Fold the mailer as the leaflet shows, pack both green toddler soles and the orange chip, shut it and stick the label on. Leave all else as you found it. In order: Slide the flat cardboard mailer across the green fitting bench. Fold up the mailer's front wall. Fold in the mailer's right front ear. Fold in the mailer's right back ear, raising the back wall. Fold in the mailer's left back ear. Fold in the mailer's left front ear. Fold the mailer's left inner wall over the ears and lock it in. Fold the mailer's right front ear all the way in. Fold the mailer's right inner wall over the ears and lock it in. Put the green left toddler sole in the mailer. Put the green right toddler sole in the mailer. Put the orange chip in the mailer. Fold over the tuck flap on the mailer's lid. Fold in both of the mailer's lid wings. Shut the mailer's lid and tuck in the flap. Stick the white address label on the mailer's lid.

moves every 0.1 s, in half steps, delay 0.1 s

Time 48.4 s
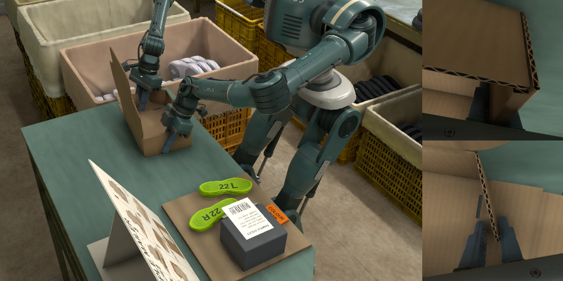C538 R446738591478595478431501573026e468657671 L470737534460589479543498410009e539659496

R497486474504538486500 L499518497
R498488472504542486500 L500518496
R501490470501540487500
R506488459494526495500
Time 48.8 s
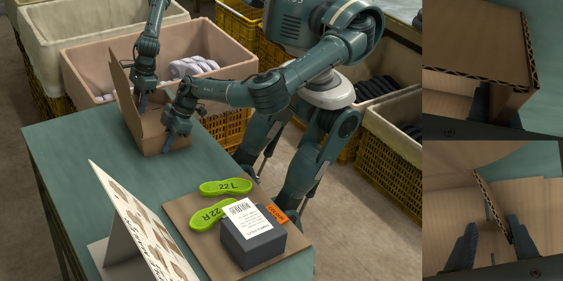C538 R446736586482597486455505589040e465658663 L469737534460589479544498410009e539659497

R512486446485510504500e495502478
R511490439479502512500e497504483
R501496436474502517500e499512484
R487502439479502517500
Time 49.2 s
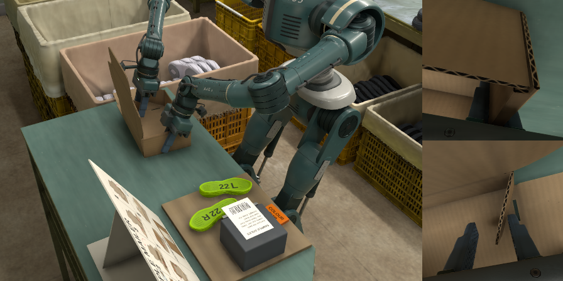C538 R448733574475593474460514590040e465659659 L469737534460589479544498410009e539659497

R478498448487502514497
R501474489496500500500
R530450534501498485497
R544442565502496477497
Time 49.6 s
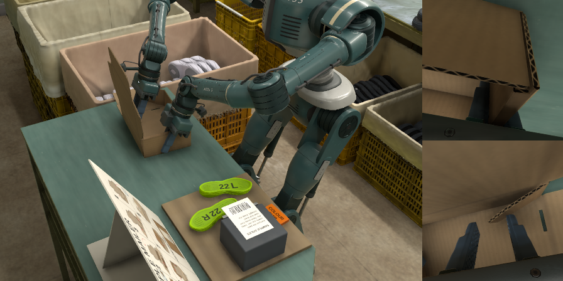C538 R449728571474592469460519590036e464658660 L469737534460589479544498410009e539659497

R545452574503494475500
R541468586501494474497e526468585
R537482595501494474500
R536492601499494473497
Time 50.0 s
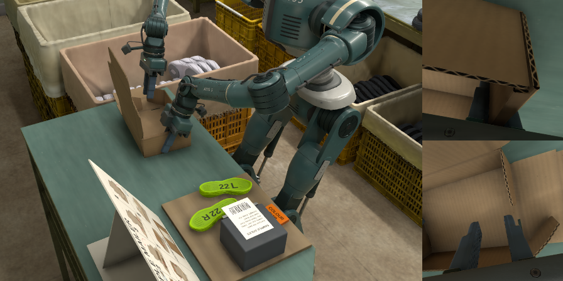C538 R457720588491595469460525588031e470652677 L469737534460589479544498410009e539659497

R537500599500492471500
R534516591500492471497
R528534577499494475500
R510556545499496484497
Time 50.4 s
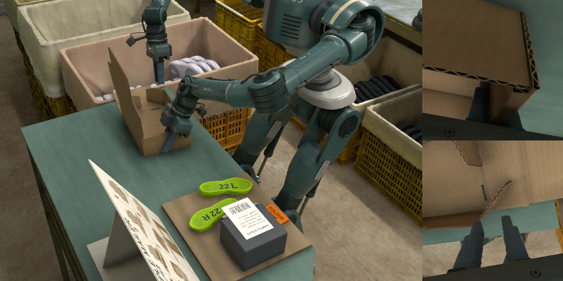C538 R464722607511594469461533586025e479650693 L469737534460589479544498410009e539659497

R491570509
R471556473501498498497
R459532452e462516445
R464510435502500501497
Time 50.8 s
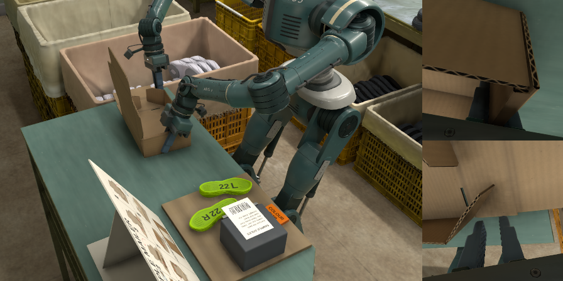C538 R460733604514594469461535585019e475654686 L469737534460589479544498410009e539659497

R480502426505500503500
R505500423513500501497
R530500428519500502500
R554502446521498499497
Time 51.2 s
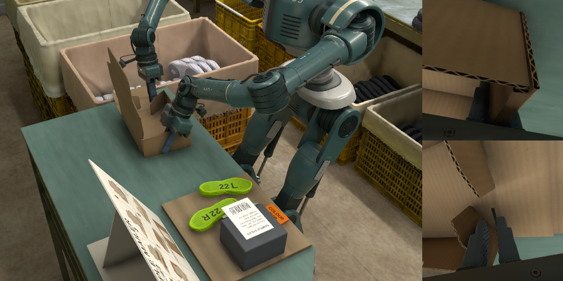C538 R460733589514596477461527588013e467657671 L469737534461589478545498411009e539659497

R566504467518498495500
R546504486509498495497
hold
R504502500501500498497
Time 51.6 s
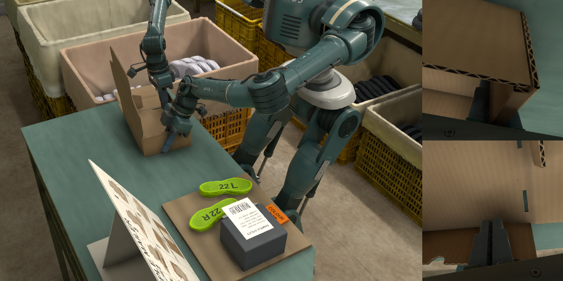C538 R469733585515598485460520589003e465658664 L469737535460589480542498409009e539659497

hold
hold
R479464503491500500500 L500518491493494506490
R453428506482502505500e509466546
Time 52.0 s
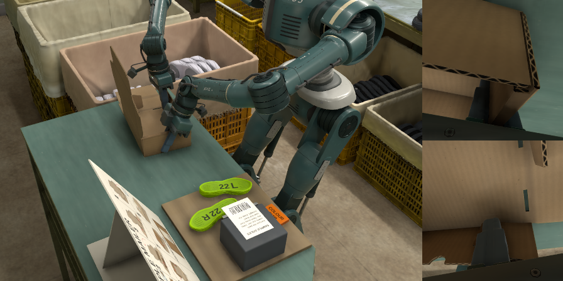C538 R468731584515597483460522589000e466657665 L469737535460589479543498410009e539659497

R431428529477504502500e519462568
R427456552477504498500
R426482573477502493500
R429496581477500492500
